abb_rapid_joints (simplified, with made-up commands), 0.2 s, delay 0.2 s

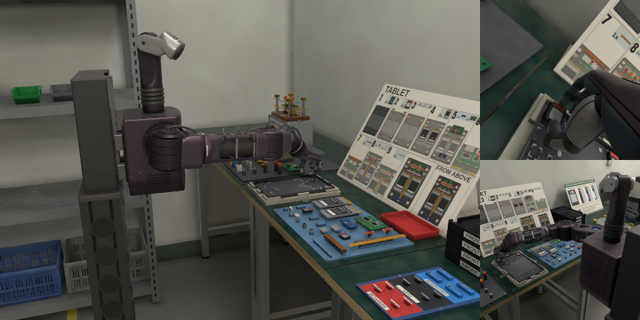R joints 84 -12 -97 55 46 -62 78, 607 193 25, 12 9 -99, 99 8 13, 14, tips 15 21 91, 14 57 92, 6 37 54, -8 35 49, -18 35 44. Torso joints 531. Base. Camera -13 -1329 565, 22 93 -28, 97 -23 -2
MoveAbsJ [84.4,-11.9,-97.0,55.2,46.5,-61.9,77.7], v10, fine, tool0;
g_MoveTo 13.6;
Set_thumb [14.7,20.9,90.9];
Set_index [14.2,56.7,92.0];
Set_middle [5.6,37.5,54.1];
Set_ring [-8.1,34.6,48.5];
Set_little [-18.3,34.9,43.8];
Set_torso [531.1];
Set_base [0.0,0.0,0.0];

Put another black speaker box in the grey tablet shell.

MoveAbsJ [81.7,-9.8,-92.6,55.1,47.1,-59.3,74.7], v100, fine, tool0;
g_MoveTo 0.0;
Set_thumb [14.9,25.6,89.1];
Set_index [14.7,52.3,90.3];
Set_middle [5.7,37.5,54.0];
Set_ring [-8.2,34.7,48.5];
Set_little [-18.1,35.0,43.7];
